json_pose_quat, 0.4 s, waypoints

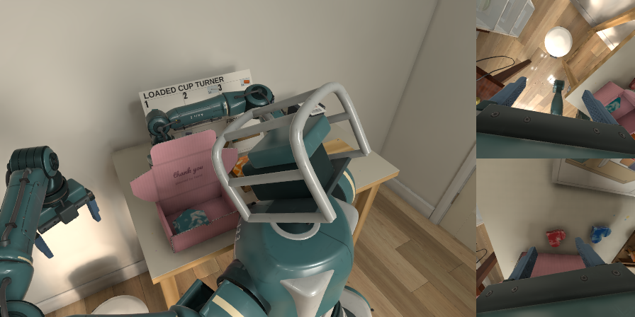R 467 -83 66, -17 1 -99, -13 -99 1, 75. L 448 250 173, 0 0 -100, 0 -100 0, 110. Base. Camera -105 392 756, 44 -63 -64, -82 -57 0
{"right": {"position": [0.467, -0.083, 0.066], "rotation": [0.001, -0.994, 0.064, 0.084], "gripper": 0.075}, "left": {"position": [0.448, 0.250, 0.173], "rotation": [0.000, 1.000, 0.000, 0.000], "gripper": 0.110}, "base": [0.000, 0.000, 0.000]}

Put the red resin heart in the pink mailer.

{"right": {"position": [0.457, -0.084, 0.016], "rotation": [0.001, -0.995, 0.059, 0.084]}, "left": {"position": [0.448, 0.250, 0.174]}}
